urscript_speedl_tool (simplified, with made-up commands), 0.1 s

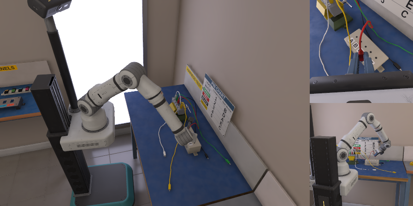R 206 910 802, 25 70 67, 94 0 -34, 10. Base. Camera 1047, 1 64 76, 100 -2 0

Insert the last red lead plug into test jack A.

speedl(in_tool([0.045, -0.136, 0.034, -0.21, 0.66, 0.24]), a=5)
rq_move(255)
set_base([0.000, 0.000, 0.00])
